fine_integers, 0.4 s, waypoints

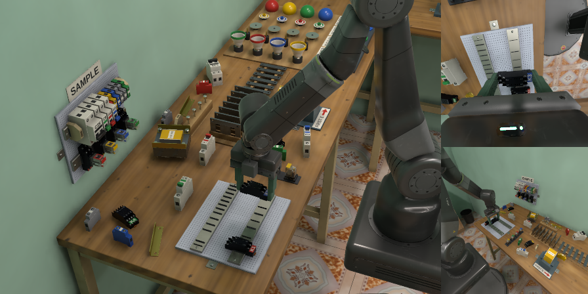R 406 90 111, 1 0 -100, -100 7 -1, 71. Base. Camera 62 1037 1058, 32 -71 -63, -92 -39 -3
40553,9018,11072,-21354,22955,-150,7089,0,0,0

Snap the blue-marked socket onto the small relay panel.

40029,9230,5272,-22037,22315,-85,6124,-46,13,1
